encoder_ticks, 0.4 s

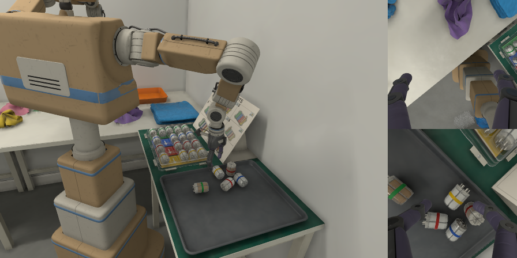R joints 72 104 -119 124 -38 -23 107, 149 -505 86, 14 -3 -99, 98 -17 14, 66, tips 0 -42 146, 0 41 147. L joints 125 24 -111 90 -84 31 -118, 413 229 373, 0 0 -100, 0 -100 0, 126, tips 0 75 146, 0 -74 147. Torso joints 609. Base. Camera -632 -662 634, 85 28 -45, 34 -94 5
2865,3233,691,3458,1616,1787,3268,66,0,-42,146,0,41,147,3468,2316,786,3074,1090,2405,710,126,0,75,146,0,-74,147,609,0,0,2048

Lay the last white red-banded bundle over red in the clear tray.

2872,3349,651,3364,1685,1886,3185,66,0,-42,146,0,42,147,3468,2315,784,3071,1090,2405,708,126,0,75,146,0,-74,147,609,0,0,2048
